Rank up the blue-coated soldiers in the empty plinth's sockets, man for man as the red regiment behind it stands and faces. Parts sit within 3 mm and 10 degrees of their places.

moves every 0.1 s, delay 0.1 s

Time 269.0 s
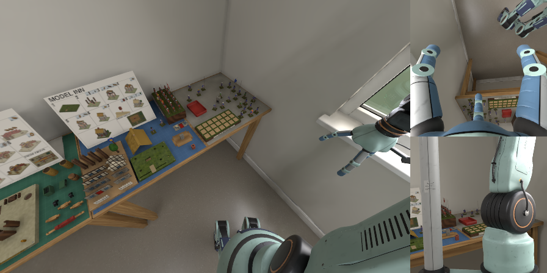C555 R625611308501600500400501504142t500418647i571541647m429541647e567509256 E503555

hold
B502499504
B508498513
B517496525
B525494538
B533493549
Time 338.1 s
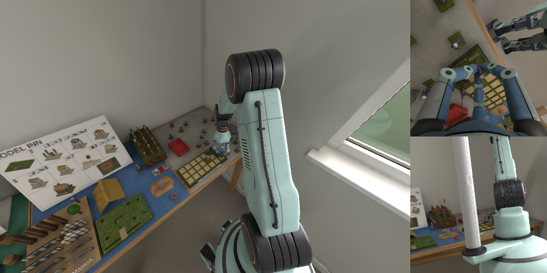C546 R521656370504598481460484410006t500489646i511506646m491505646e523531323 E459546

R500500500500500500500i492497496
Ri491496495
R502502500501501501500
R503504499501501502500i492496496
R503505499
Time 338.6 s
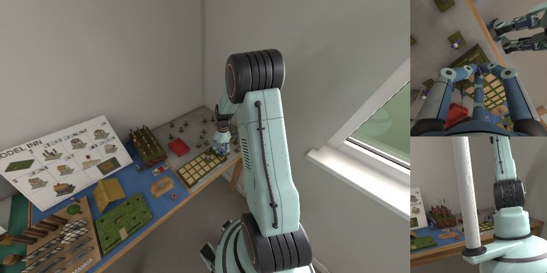C546 R522656370503598482460484410007t500489646i511506646m491505646e524531323 E459546

R501506500
R499505500
R499504500
R499504499
R499504500
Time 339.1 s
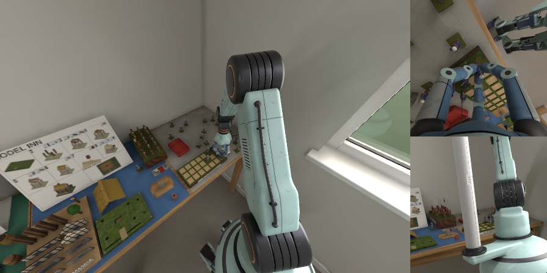C546 R522659370502598482460484410007t500489646i511506646m491505646e523532324 E459546

R499503500
R500502500
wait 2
Ri494498497m504500499
Rt500501499i498499499m501500499
Rt500499500i501500500m499501500
R500501500t500496500i503501500m497502500
Rt500494500i504502500m496503500
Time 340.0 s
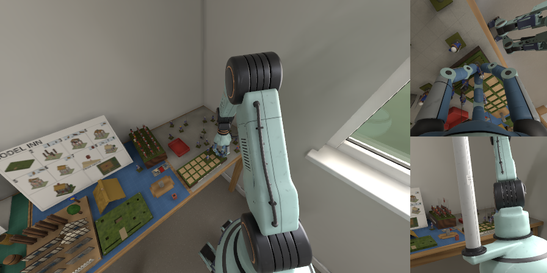C546 R522660370502598482460484410008t500488646i512506646m490505646e523532325 E459546

Rt500488500i511507500m488507500
Ri508505500m490506500
hold
hold
hold
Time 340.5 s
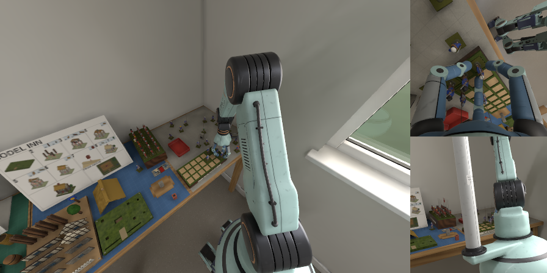C546 R522661369502598482460484410033t500476646i521512646m479512646e523532325 E459546

R500499500
R500493500
R500484500500501500500
R501472501501503500500
R502465502501507500500
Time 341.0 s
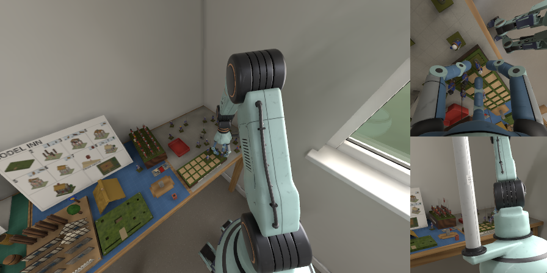C546 R522656369502598482459484410033t500476646i521512646m478512646e523531323 E459546

R504470503502516500500
R506481505502524500500
R507491507502529499500
R507498508503532499500
R507500507504533498500
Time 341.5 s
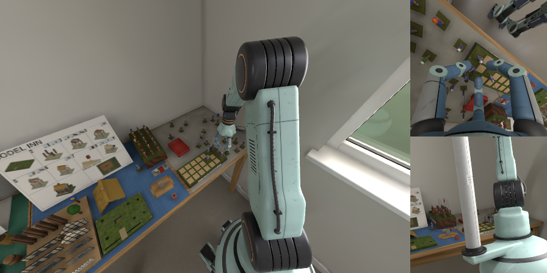C546 R524644372496599487427488433033t500476646i521512646m478512646e527524316 E459546

R508500507504534498500
R508500508503535497500
R507501508502535497500
R507500508502534497500
R507500507502534496500
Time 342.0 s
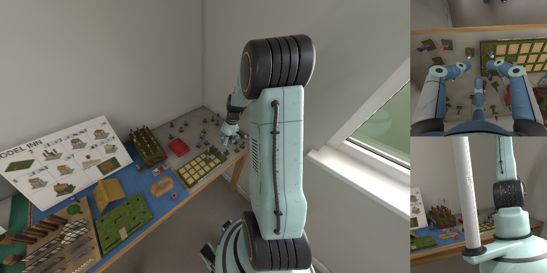C546 R529644377495600497400495498033t500476646i521512646m478512646e529523315 E459546

R507501507502531496500
R506503506501528497500
R504505505500520497500
R502507503500513498500
R501505502
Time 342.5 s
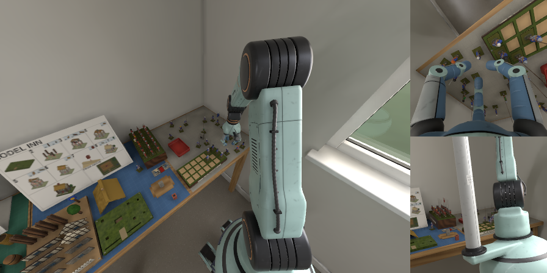C546 R531646380500600500409500541033t500476646i521512646m478512646e529525316 E459546

hold
hold
hold
R500505500t500501500i498499500m502499500
R499511500t500504499i494497498m506496498
R499520500t500501500i499500500m501499500
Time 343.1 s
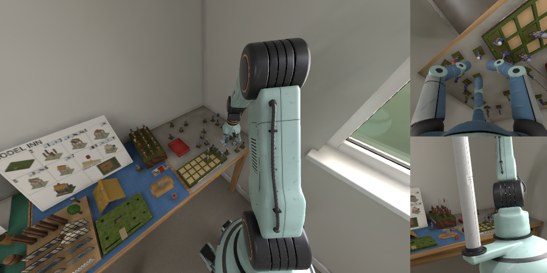C546 R532647381500600500409500542033t500476646i521512646m479512646e529525317 E459546

R500527500t500504499i495498498m505497498
R500531500t500500501i500500501m500500501
R500529500t500503499i496497498m505498498
R500522499t500498501i503501501m498501501
R500513499t500502499i498499499m503499499
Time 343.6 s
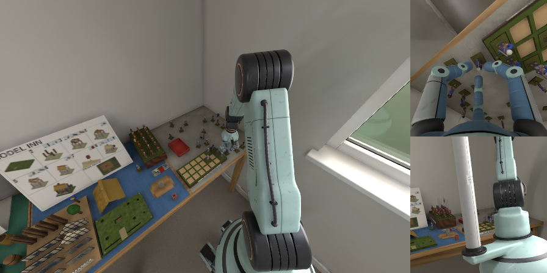C546 R531662381500600499409500542024t500479646i517510645m483510646e528532325 E459546

R500506500t500498501i503502502m497501502
R500502500t500502499i498499499m502499499
Rt500505498i494496497m506496497
Rt500500501i501501501m499501501
Rt500502502i499500502m501499502
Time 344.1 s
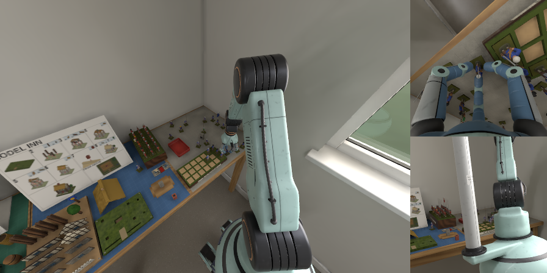C546 R531665381500600500409500542018t500482645i514508644m486508644e528534327 E459546

Rt500501502
Rt500504500i498499501m503498501
Rt500506500i496497500m505498500
Rt500505500i496497500m505497500
Rt500505500i496497500m505497500
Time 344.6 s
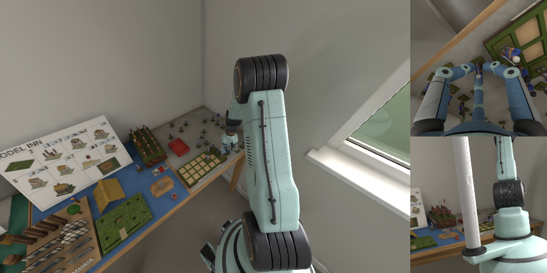C546 R531665381500600500409500542016t500484647i514508647m487507647e528534327 E459546

Rt500506500i495498500m505497500
Rt500502500i499500500m505497500
Rt500503498i496498497m505498497
Rt500505496i491494494m509496494
R500500500t500506496i490494494
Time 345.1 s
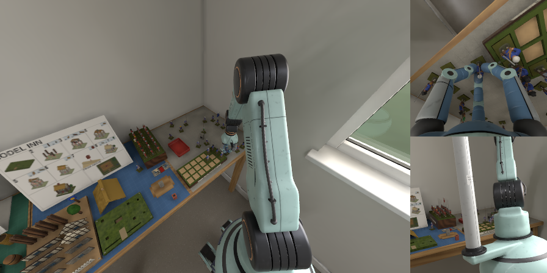C546 R532665381500600500409500542007t500489647i512507647m491504647e528534327 E459546

R500497500
R500495500i491495496
R500492500m507498496
R500491500
hold
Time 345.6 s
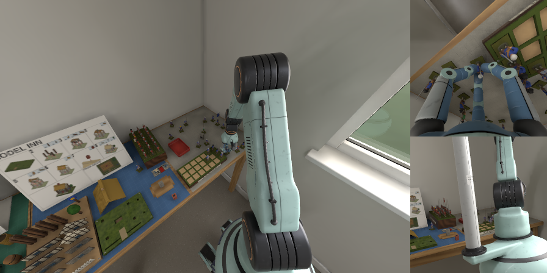C546 R531663380500600500409500542005t500490646i512506647m492504646e528533326 E459546

R500498500
hold
Rt500504498i491494495m507499497
R500499500
R500492500
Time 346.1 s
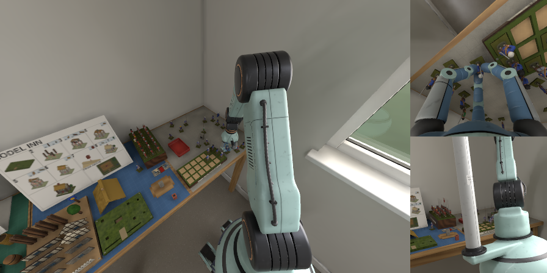C546 R531661381500600500409500542005t500490646i512506647m492504646e528532325 E459546

R500483500
R498468499500496500500
R495455498500491500500
R491451496499481501500i490494494m507500497
R487455495498472501500
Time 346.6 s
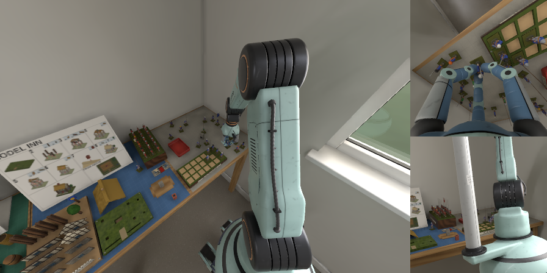C546 R529643380500600500404500527005t500490646i512506647m492504646e528523314 E459546

R483467495498466501500
R482482494498464501500
R482493493497462500500
R481498493497462500500
R481500493498462500500
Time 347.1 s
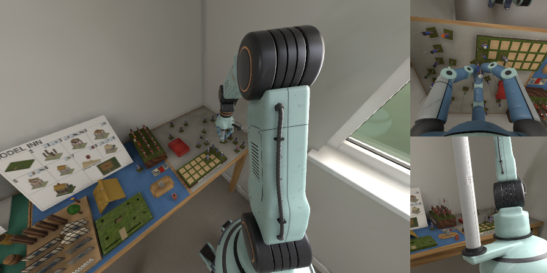C546 R521633376501600496406499466005t500490646i512506647m492504646e526520308 E459546

R482501493498463500500
R482507493498463500500
R482514493498463500500
R484525493498467499500m507501497
R487535494499473499500t501503499
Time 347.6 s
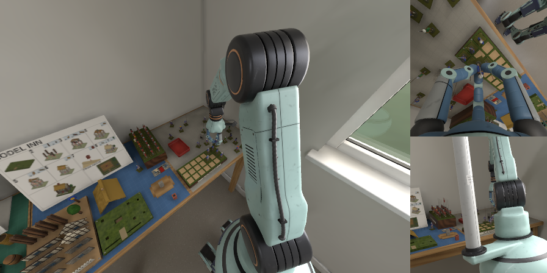C546 R511637372506600494450498413005t500490646i512506647m492504646e521521308 E459546

R492538497500483500500
R496536499500491500500
R499526499
R500516499
R500507500
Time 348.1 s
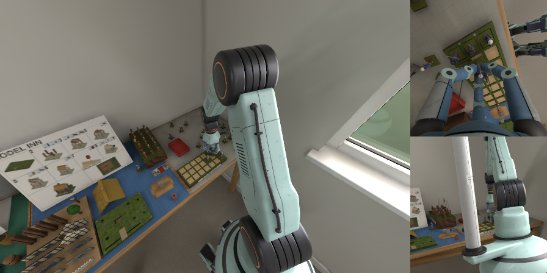C546 R508655371508600495472497404006t500490646i512506647m492504646e516528317 E459546

hold
hold
hold
R501503499502501501500
R501506498504503503500
R501506498
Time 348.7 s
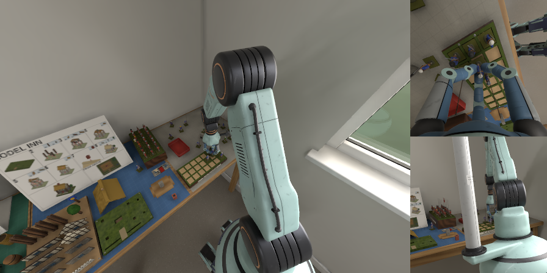C546 R508656371507600496471498404006t500490646i512506647m492504646e516528318 E459546

R501505500
R499505500
R499504500
R499504499t501504498i489494494m506501498
R499503499
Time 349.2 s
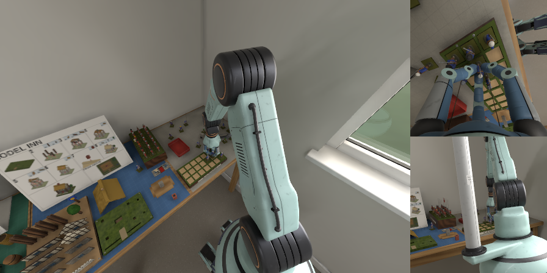C546 R508659370505600498469500405006t500490646i512506647m493504646e516529318 E459546

R499503500
R500503500
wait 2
Rt500502499i494497497m503500499
Rt500501500i500500501m501500500
Rt500498500i502501500m498501500
Rt500495500i504502500m496502500
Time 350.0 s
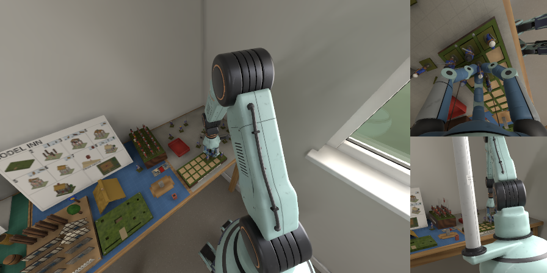C546 R507661370505600498469500405006t500490646i512507647m492505646e516530319 E459546

Rt500493500i504503499m493505500
Rt500494500i504503499m493504500
Ri501501500
Rm498501500
R500496500
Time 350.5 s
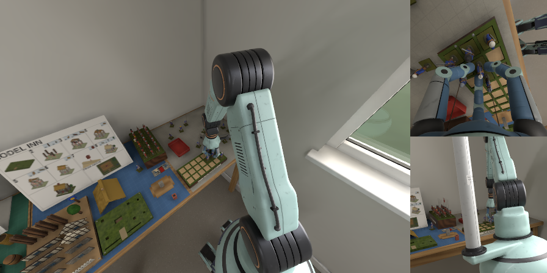C546 R507661370505600498469500405021t500483646i517510646m485509646e516530319 E459546

R500488500i499499500
R500475500t500500501
R500461501
R503452502500504500500
R507451505500509500500
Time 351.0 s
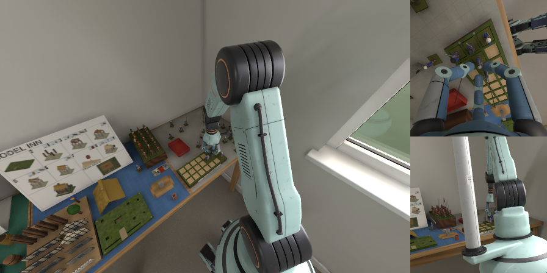C546 R507650370505600498469500405020t500482647i516509647m484509646e518524313 E459546

R513459511500518500500
R521472517500528500500
R526486521500534501500
R528495522500537501500
R528500522501538500500
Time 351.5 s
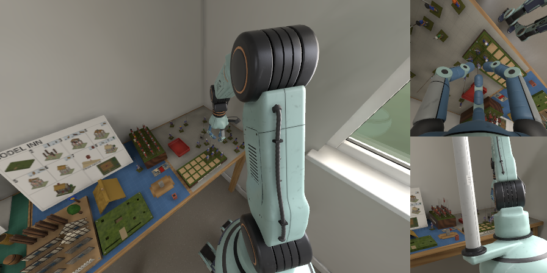C546 R516631377503600497433500425020t500482647i516509647m484509646e523520308 E459546

R529501522501538500500
R529503522501538500500
R529506522501539500500
R529514523502539499500
R529526523502539499500
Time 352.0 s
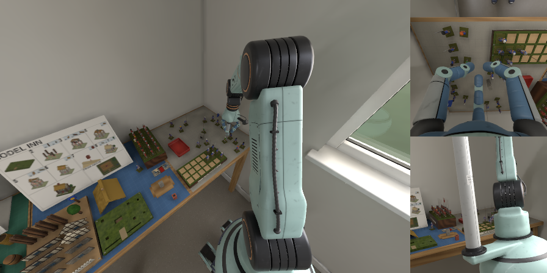C546 R532632389500600497401499489020t500482647i516509647m484509646e530525317 E459546

R527533521501537499500
R526536520501535499500
R521531516501528499500
R514521510501519499500
R507511505501510500500
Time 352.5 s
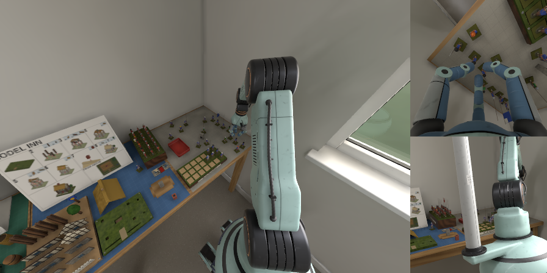C546 R546649401500600499415500553020t500482647i516509647m484509646e536537330 E459546

R503504502501504500500
hold
hold
R499505500t500497499i502502500m497502500
R500512501
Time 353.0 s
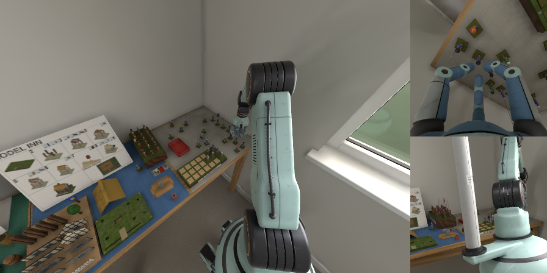C546 R548652402500600500421500561020t500482647i516509647m484509646e537539332 E459546

R500522501t500497500
R500528500
R500524499i501500500
R500515500
R500508500
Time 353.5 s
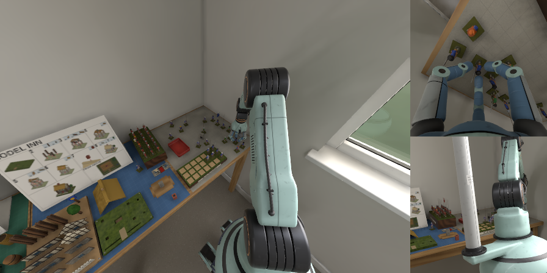C546 R548663402500600500421500561026t500479647i518511647m482511646e538544337 E459546

hold
hold
hold
Rt500505500i496498500m503498500
hold
Rt500505500i496498500m503498500
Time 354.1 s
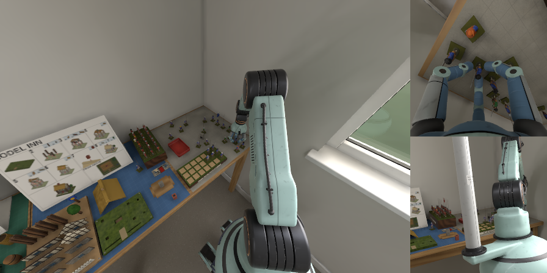C546 R548665402500600500421500561023t500481647i517510647m483510646e538545338 E459546

Rt500505500i496497500m504498500
Rt500505500i496497500m504498500
Rt500505500i496497500m504498500
Rt500505500i495497500m504498500
Rt500500499i500500499m504498500
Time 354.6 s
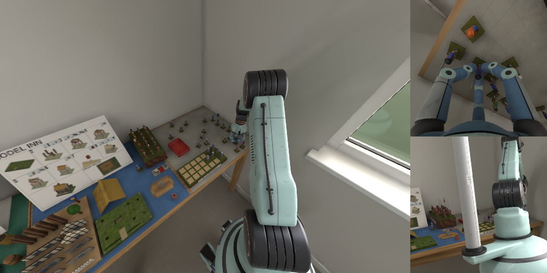C546 R548665402500600500421500561011t500488647i512507647m487508646e538545338 E459546

Rt500502498i497498498m501499499
Rt500506497i493496496m505497497
Rt500509497i490494495m507495496
Rt500508497m507495496
R500498500
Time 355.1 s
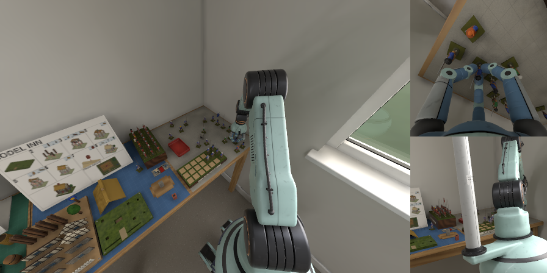C546 R548665402500600500421500561008t500489647i510507646m489507646e538545338 E459546

R500496500
R500494500i493493496
R500491500t500506497i494493496m505498497
R500492500t500505498i496494497m504499498
hold
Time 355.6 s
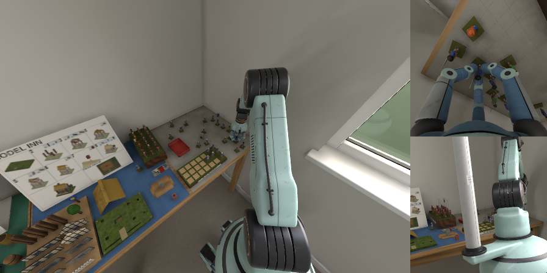C546 R548662402500600500421500561008t500489647i510507646m489506646e538544337 E459546

hold
R500500500t500505497
hold
R500495500
R500487500t500506497i495494497m504497498
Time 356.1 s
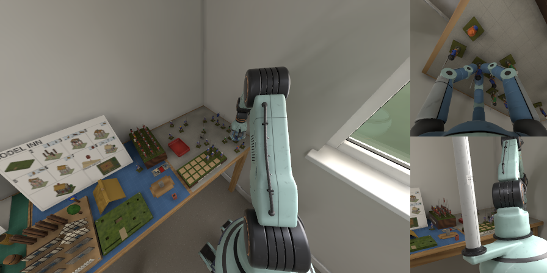C546 R548661402500600500421500561008t500489647i511506647m490507646e538543336 E459546

R497473497
R491457491
R482452479500501499500i494494496
R471456466500503499500t500507497i493493496m504497498
R462468457499504499500m505496497
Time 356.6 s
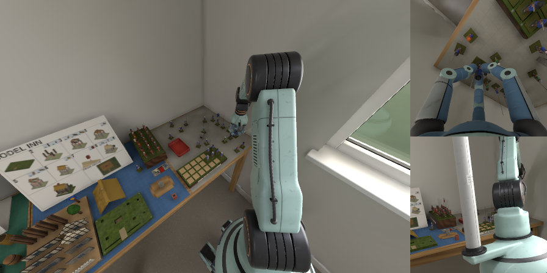C546 R541640393501600501422500562008t500489647i511506646m490507646e533528321 E459546

R458484452499504499500
R457495450499503500500
R458499451499503500500
R464502457499504500500
R472505468499503500500
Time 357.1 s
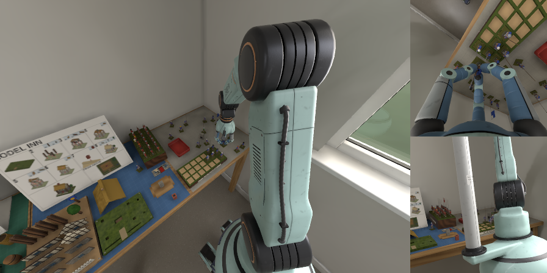C546 R520635370502600500426501567008t500489647i511506647m490506645e525518305 E459546

R483513481
R493523492
R498532498
R500538500
R500534500
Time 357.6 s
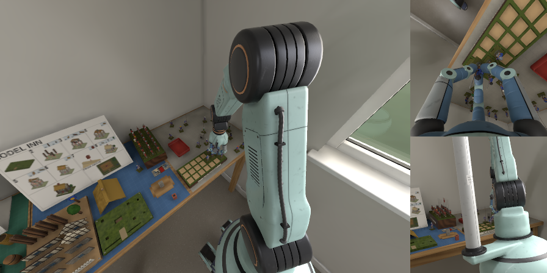C546 R514647362502600500427502568008t500489647i511506647m490506645e522518304 E459546

R500522500t500508496i493492495m504497498
R500511499
R500504499
R500501500
hold
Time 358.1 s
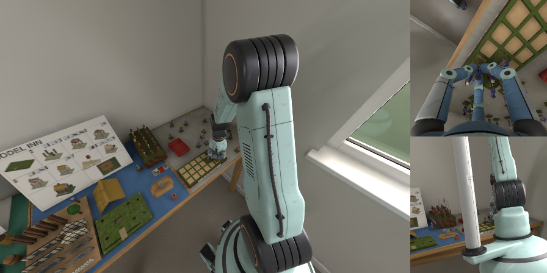C546 R514656362502600500427502568008t500489647i511506646m490506646e520523312 E459546

hold
R500502499501500500500
R500505499
R500506499
R500506500
R500505501
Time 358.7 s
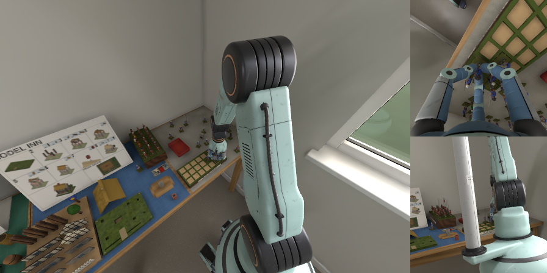C546 R514658362502600500427501568008t500489647i511506646m490506646e520524313 E459546

R500504501
R500503501
R500503501
R500503501
R500503500
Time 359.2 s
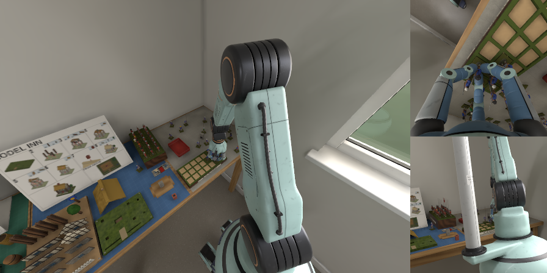C546 R514660363502600500427501568008t500489647i510506646m490506646e520525315 E459546

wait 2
Rt500506497i496494497m502498499
Rt500502499i498498499m501499500
Rt500499500i501501500m499501500
Rt500497500i503502500m497502500
Rt500495500i504502500m495502500
Rm496502500
Rt500496500m498501500
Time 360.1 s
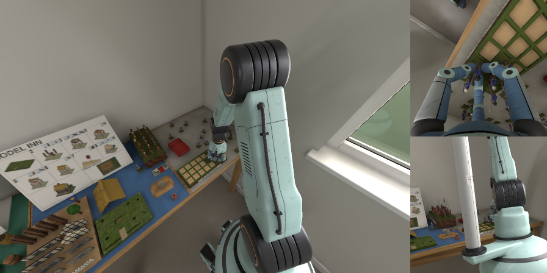C546 R514661362502600500427501568015t500485647i513508646m487508646e520525315 E459546

hold
R500499500i501501500m499500501
R500493500
R500483500
R500469500
R500458500
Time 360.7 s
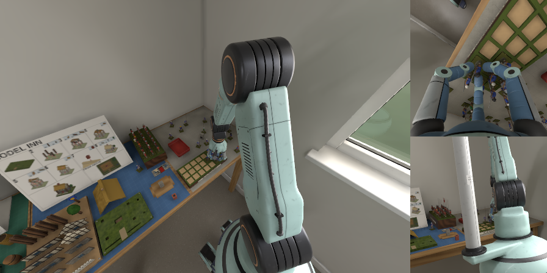C546 R514655362502600500427501568020t500482647i515509646m484509647e521521309 E459546

R500456500
R501462501
R507476505500501500500
R515489510500503501500
R527498519500506501500
